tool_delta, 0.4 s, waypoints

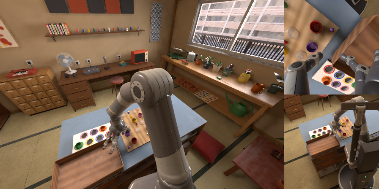R -173 735 424, -2 100 -2, -50 -3 -87, 54, tips 0 -39 176, 30 124 157, 0 38 178, -30 124 157. Base. Camera 854, 0 61 79, 100 0 0

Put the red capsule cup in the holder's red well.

R580444507500501482501t500500500i500499501m500500500r500500500
